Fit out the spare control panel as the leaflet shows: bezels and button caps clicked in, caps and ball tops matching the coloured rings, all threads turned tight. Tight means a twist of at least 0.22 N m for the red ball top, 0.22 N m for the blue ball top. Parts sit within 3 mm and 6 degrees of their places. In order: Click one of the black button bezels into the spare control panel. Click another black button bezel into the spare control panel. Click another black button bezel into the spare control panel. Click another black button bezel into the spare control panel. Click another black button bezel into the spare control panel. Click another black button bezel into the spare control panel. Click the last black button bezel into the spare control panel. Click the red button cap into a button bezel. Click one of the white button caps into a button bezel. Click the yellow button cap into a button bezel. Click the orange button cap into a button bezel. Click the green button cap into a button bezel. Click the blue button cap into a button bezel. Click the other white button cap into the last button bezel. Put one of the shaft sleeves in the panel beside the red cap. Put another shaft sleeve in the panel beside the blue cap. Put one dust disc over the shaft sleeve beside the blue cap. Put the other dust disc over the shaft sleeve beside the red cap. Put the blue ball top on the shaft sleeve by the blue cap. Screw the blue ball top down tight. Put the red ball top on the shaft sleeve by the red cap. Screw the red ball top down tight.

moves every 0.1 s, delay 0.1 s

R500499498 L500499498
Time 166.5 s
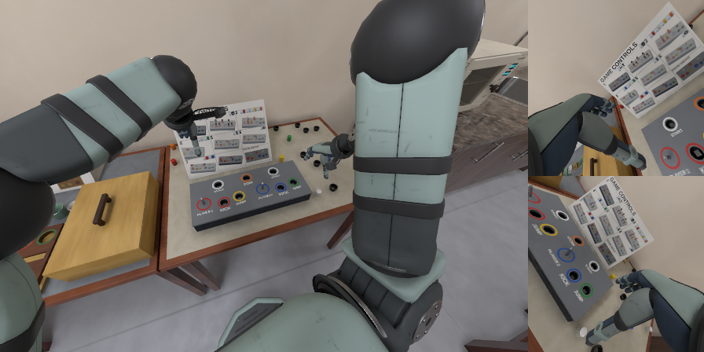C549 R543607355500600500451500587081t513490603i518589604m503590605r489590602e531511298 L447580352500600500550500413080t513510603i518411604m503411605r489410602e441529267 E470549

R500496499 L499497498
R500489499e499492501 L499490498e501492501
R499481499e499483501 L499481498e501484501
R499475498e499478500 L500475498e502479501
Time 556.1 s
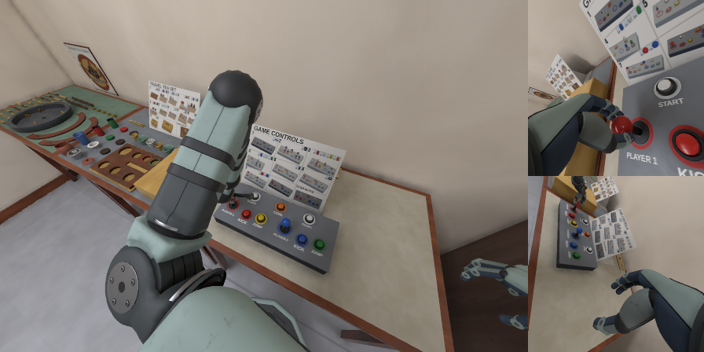C549 R601596262498600500478499597053t513506605i520572605m505572605r492534555e610558173 L464650351500600499512500401026t514481605i520442606m505442606r492466549e477533325 E536549

L497499500500530499500r500499499
L498499500500530499500
L498499500500535499500
L498499500500543499500
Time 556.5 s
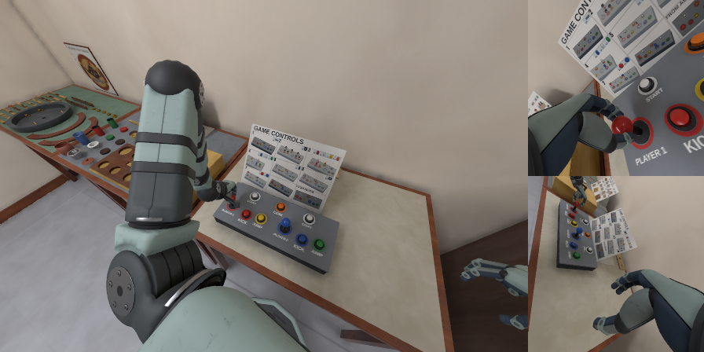C549 R601596262499600500477499597053t513506605i520572605m505572605r492534555e610558173 L465650351500600499474499404026t515481605i520442606m505442605r492465548e458533328 E536549

L498499500500549499500t498477493r500499499
L498499500500553499500
L498499500500555500500
L499499500500557500500
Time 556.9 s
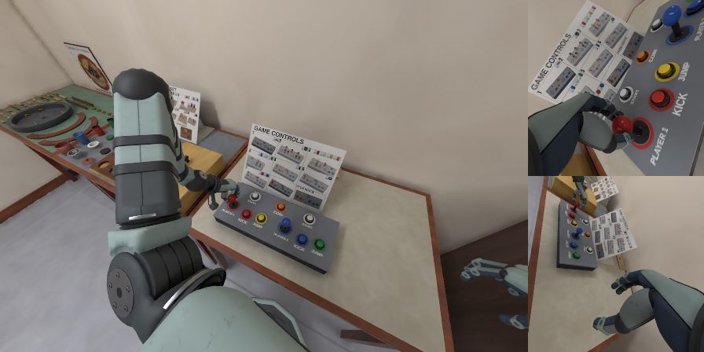C549 R601596262499600500478499597053t513506605i520572605m505572605r492534555e610558174 L465650351500600499414500450027t514481605i520442606m505442605r492464547e445538330 E536549

L499499500500556500500
L498499500500556499500
L498499500499556500500
L499499500499555500500
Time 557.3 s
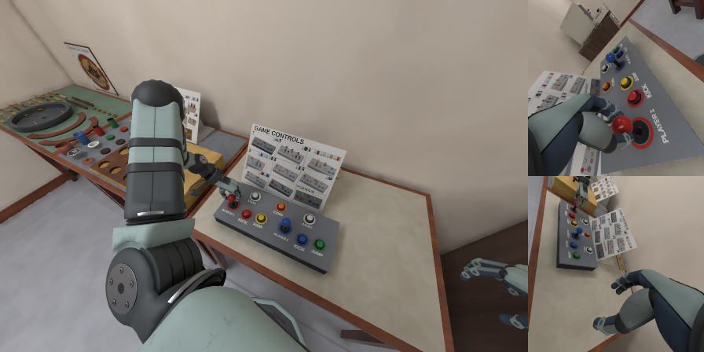C549 R601596262499600500478499597053t513506605i520572605m505572605r492534555e610558174 L465650351500600500404501528026t514481605i520442606m505442605r492464547e451545334 E536549

L499499500500556500500
L499499500500556500500
L499499500500556501500
L499499500500556501500
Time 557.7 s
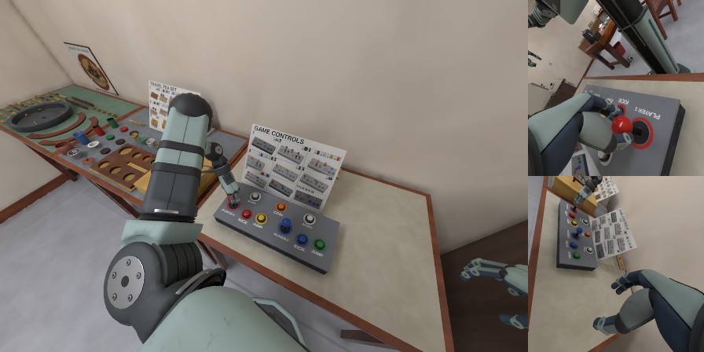C549 R601596262499600500478499597053t513506605i520572605m505572605r492534555e610558173 L465649351500600500454500589026t514481605i520442606m505441605r492464547e467552336 E536549

L499499500500552501500
L499499500500545500500
L499499500500533500500
L499499499500517500500
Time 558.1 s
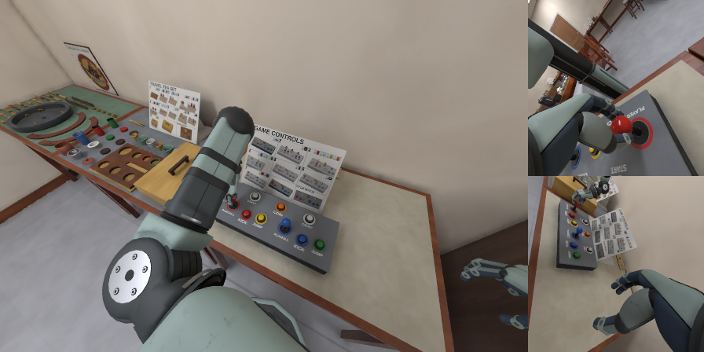C549 R601596262499600500478499597053t513506605i520572605m505572605r492534555e610558173 L464649352500600501521499598026t513481605i520442606m505441605r492464547e488558332 E536549

hold
hold
L500499499500500501500
hold
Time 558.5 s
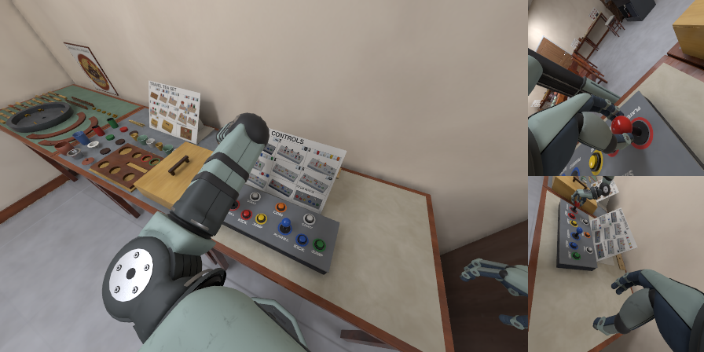C549 R601596262499600500478499597053t513506605i520572605m505572605r492534555e610558173 L464649351500600501530500595026t513481605i520442606m505441605r492464547e490558331 E536549

hold
L500499499500497500500t499487497i500507498m500507498
L500499499500493500500t500499500i500501500m500501500
L500499499500487500500t500501500i500499500m500499500
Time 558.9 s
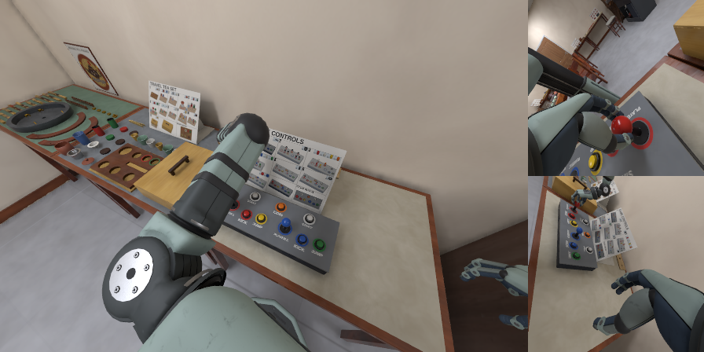C549 R601596262499600500478499597053t513506605i520572605m505572605r492534555e610558173 L464649352499600501527500596027t513481605i520442606m505441606r492464547e488558332 E536549

L499499499500480500500i499499500
L499499500500466500500t500500499i499499500m500499500
L499499500500453500500t500501500i499499500
L499499500500446499500t500504500i499496500m500496500
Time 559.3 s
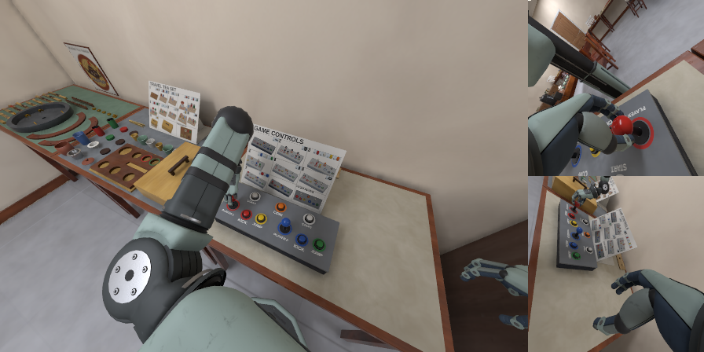C549 R601596262498600500478499597053t513506605i520572605m505572605r492534555e609558173 L464649352499600500489500599031t513483604i520439606m505439606r492464547e471554336 E536549

L498500500500445499500i500495499r500501504
L499500499500445500500t500502500m500497499r500502505
L500499499500445500500t500499500i501499500m500499500r500502505
L500499499500445500500t500499500r500501505
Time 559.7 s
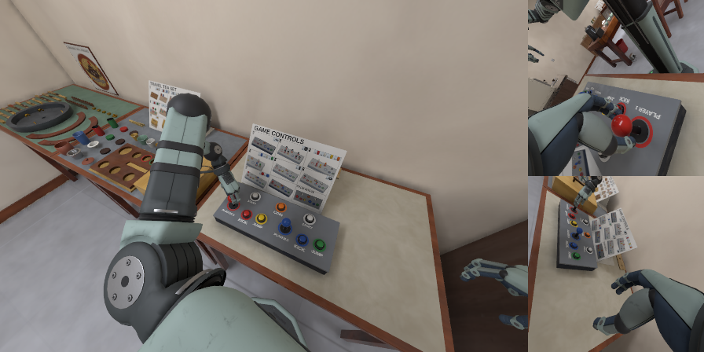C549 R601596262499600500478499597053t513506605i520572605m505572605r492534555e610558173 L465650351500600499421500561039t513487605i520435605m506436605r492466551e454547335 E536549

L500499499500445500500i500501500m500501500
L499499499500445500500
L499499500501445500500
L499499500501445500500
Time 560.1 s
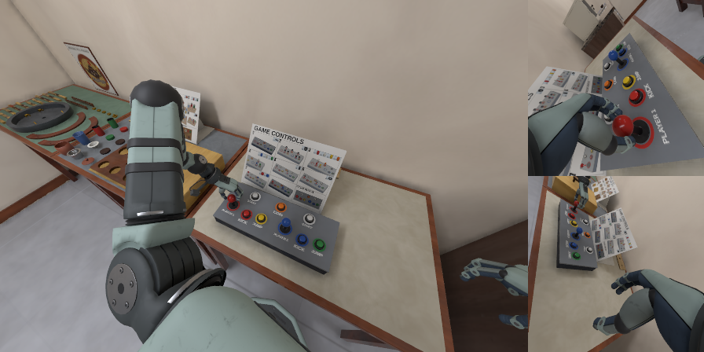C549 R601596262499600500478499597053t513506605i520572605m505572605r492534555e610558173 L465650351501600499401500484037t513486605i520436605m506436605r492467555e445539330 E536549

L499499499500445500500
L499499499500446500500
L499499500501449501500
L499500500501456501500e531492499
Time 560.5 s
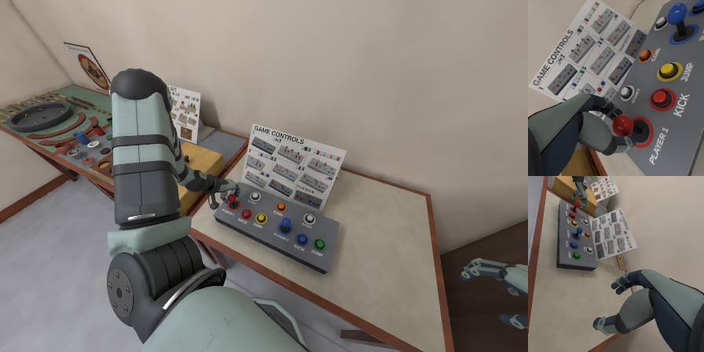C549 R601596262499600500478499597053t513506605i520572605m505572605r492534555e610558174 L465650351501600498442499418037t513486605i520436605m506436605r492467555e448535328 E536549

L500500500501464500500
L500499500500469500500
L499499499500471500500
L499499499500470500500
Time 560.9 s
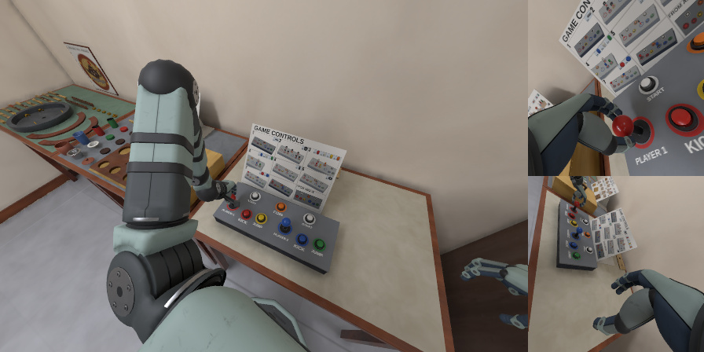C549 R601596262499600500478499597053t513506605i520572605m505572605r492534555e610558174 L465650351501600499486499401037t513486605i520436605m506436605r492467555e461532327 E536549

L500500499500470500500
L499499500500469500500
L499499500500465500500
L498500500501457500500
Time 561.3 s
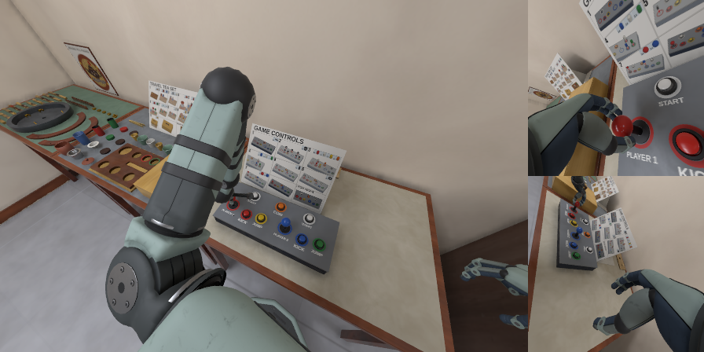C549 R601596262499600500478499597053t513506605i520572605m505572605r492534555e610558174 L464649352501600499535499406037t513486605i520436605m506436605r492467555e489535321 E536549

L498500500501451500500
L498500500500447500500
L499500500500445500500
L499500500500445500500
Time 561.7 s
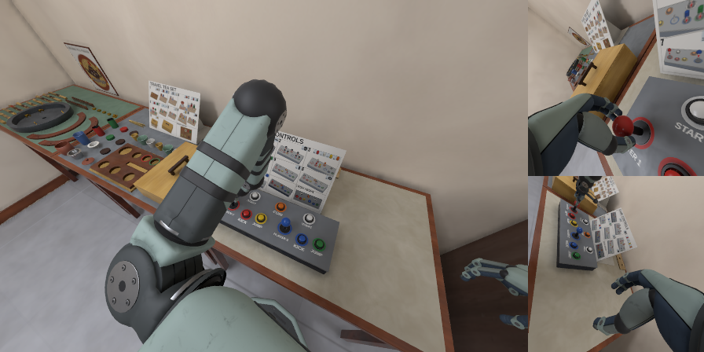C549 R601596262499600500478499597053t513506605i520572605m505572605r492534555e609558174 L464649352500600501588500453037t513486605i520436605m506436605r492467555e495537319 E536549

L498500499500444500500
L498500499499444500500
L499500499499448500500
L499500499499456500500
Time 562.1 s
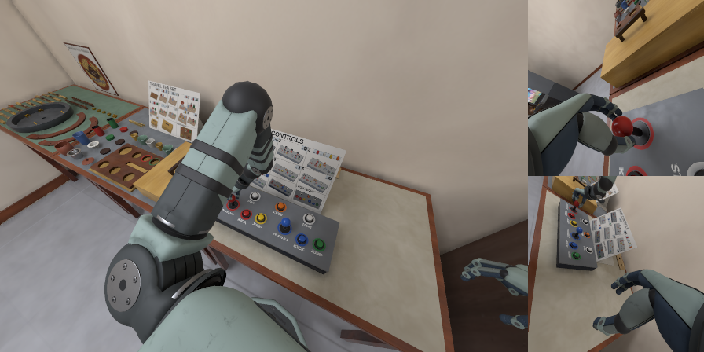C549 R601596262499600500478499597053t513506605i520572605m505572605r492534555e610558173 L464649352500600501595500532037t513486605i520436605m506436605r492467555e485541326 E536549

L498500498500467500500
L499499499500483500500
L499499499500495500500
hold
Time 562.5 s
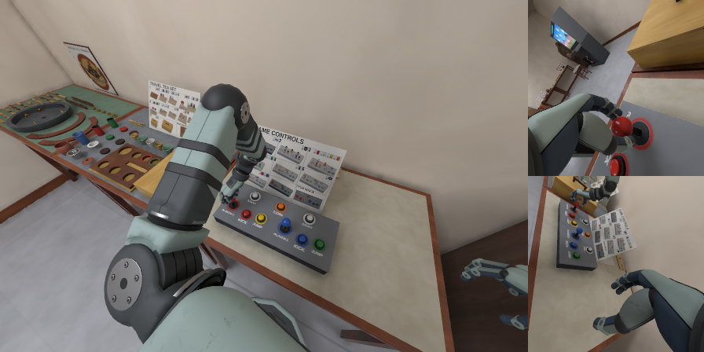C549 R601596262499600500478499597053t513506605i520572605m505572605r492534555e610558173 L464649351499600500576500565037t513486605i520436605m506436605r492467555e479543330 E536549

hold
hold
L499500499500504500500t500499500i500501500m500501500
L499500499500508500500t500495500i500504500m500505500
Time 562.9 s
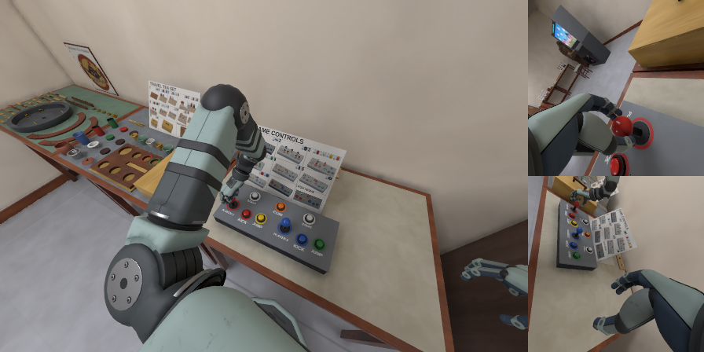C549 R601596262499600500478499597053t513506605i520572605m505572605r492534555e610558173 L464649351499600500576500565037t513486605i520436605m506436605r492467555e480543330 E536549

L499499499500512500500i500505500m500505500
L499499500500519499500t500498500i500505500m500505500
L499500499500534499500t499501500i500505500
L499500499500548500500i500505500m500500499
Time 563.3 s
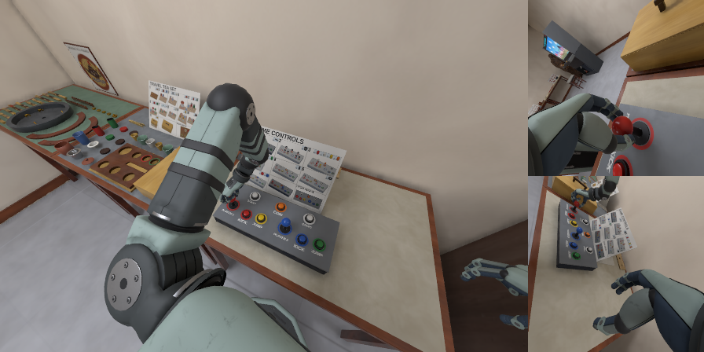C549 R601596262499600500478499597053t513506605i520572605m505572605r492534555e610558173 L464649351500600500589500546030t514484605i520441605m505441606r492467555e485541326 E536549

L499499500500554500500t499495499i500501500m500502499
L499499500500555500500t501486497i499504499m500506498r500499499
L499499501501555500500t501479495i499507498m500509498r500500497
L499500501501555500500t501483496m500508498
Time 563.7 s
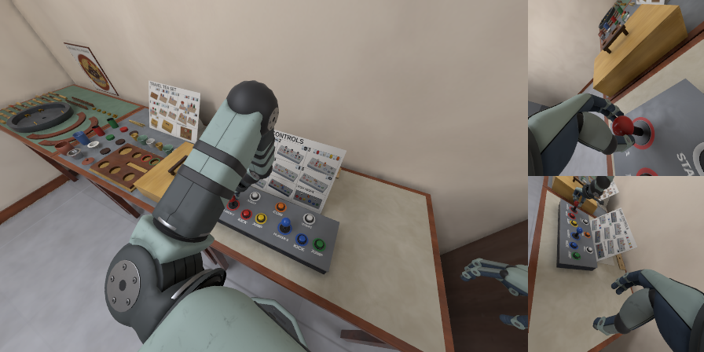C549 R601596262499600500478499597053t513506605i520572605m505572605r492534555e610558174 L464649352500600500595500469028t514483604i520441606m505442605r492466555e495537319 E536549

L499500501500555499500t501481495i499509497m499508497r500500498
L499499501500553499500t501480494i499510497m499509496r500500498
L499499500501545499500t501478494i499511497m499510496r500500498e478496512
L499499500501537500500r500500498
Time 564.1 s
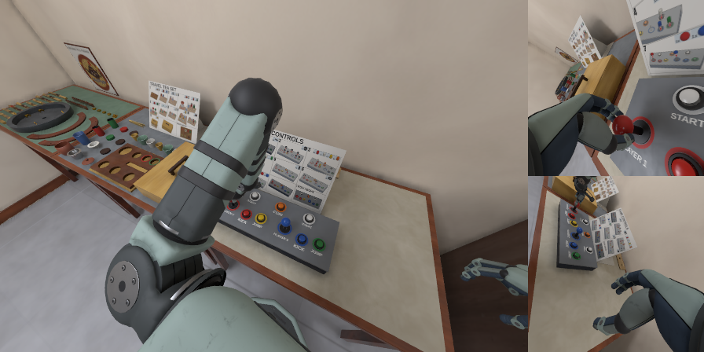C549 R601596262499600500477499597053t513506605i520572605m505572605r492534555e610558174 L464649352500600500546499411027t514482604i520441605m505443605r492466551e490536321 E536549

L500499500500532500500r500500498
L499499500500531500500r500500498
L499499500500530499500
L499499500500530500500
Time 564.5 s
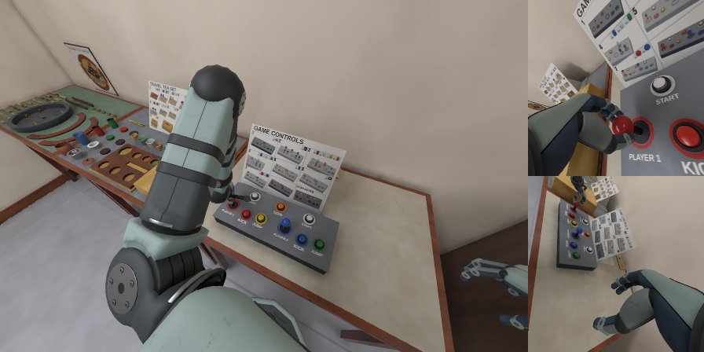C549 R601596262499600500477499597053t513506605i520572605m505572605r492534555e610558173 L464650351500600499501499400027t514482604i520441605m504443605r492466549e468533327 E536549

L499499500500531500500t500478494r500499499
L499499500500536500500
L500499500500544500500
L500499500500549499500
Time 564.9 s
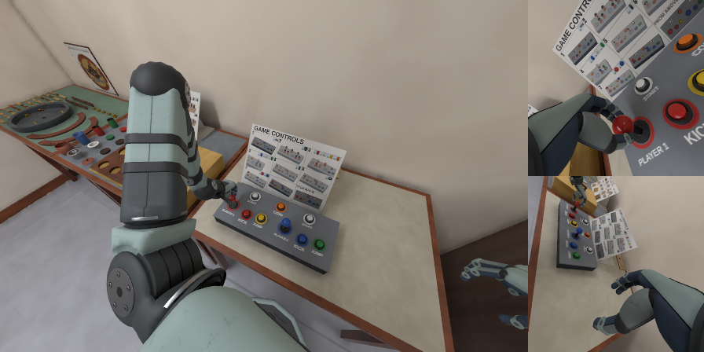C549 R601596262499600500478499597053t513506605i520572605m505572605r492534555e610558173 L465650351500600499461499408027t514481604i520441605m504443605r492465548e451534328 E536549

L499499499500553499500t499478494i499512497r499499499
L499499499500555500500
L500499499500556500500
L500499499500557500500
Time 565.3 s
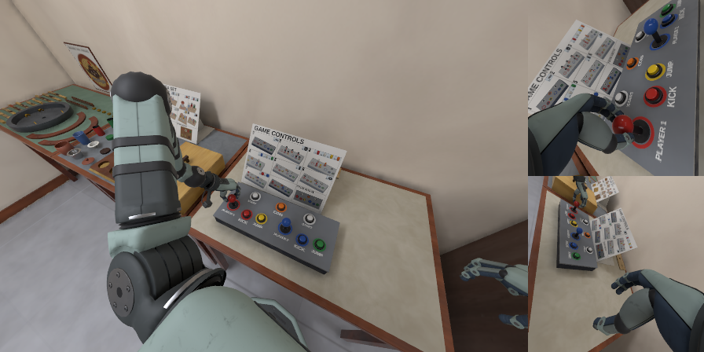C549 R601596262499600500478499597053t513506605i520572605m505572605r492534555e610558174 L465650351501600499405500467027t514481605i520441605m504443605r491464547e444540330 E536549

L499499499500557500500
L499499499500557501500
L499499499500556501500
L499499499499556501500
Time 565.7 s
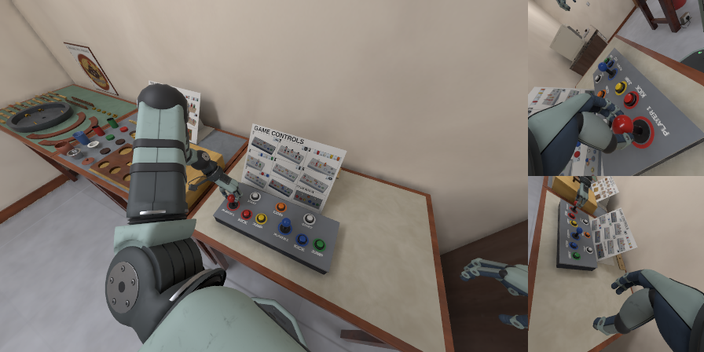C549 R601596262499600500478499597053t513506605i520572605m505572605r492534555e610558173 L465650351501600500407501537026t514481605i520441605m504442605r491464547e450545334 E536549

L498499499499557501500
L498499499500556501500
L498499499500556501500
L498499499500553502500
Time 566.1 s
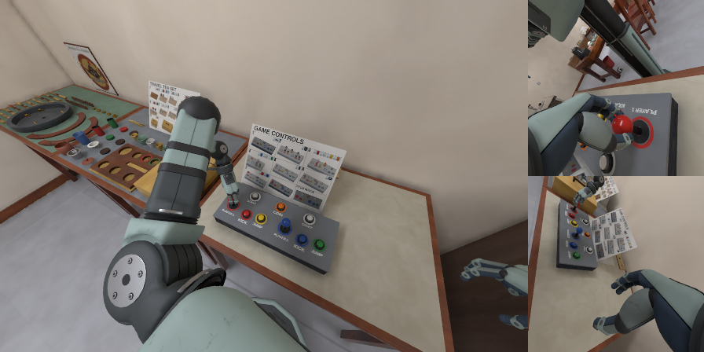C549 R601596262499600500478499597053t513506605i520572605m505572605r492534555e610558173 L465650351501600500463500593026t513481605i520441605m504442605r491464547e466552336 E536549

L499499499500545502500
L499499499500533501500
L499499499500517500500t500482495i498511497m501510497r500499500
Lt500486496i498509497m501508497
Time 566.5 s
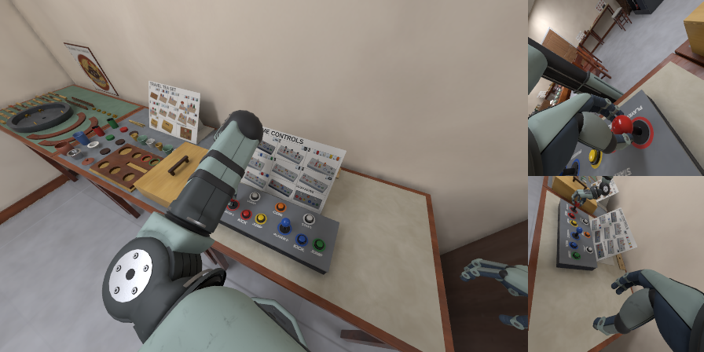C549 R601596262499600500478499597053t513506605i520572605m505572605r492534555e609558173 L464649352499600500529500596027t513481605i520441605m504442605r491464547e489558331 E536549

hold
L498499500t500484496
L498499500500498500500t500491498i500505499m500504499
L499499500500495500500t500499500i500501500m500501500
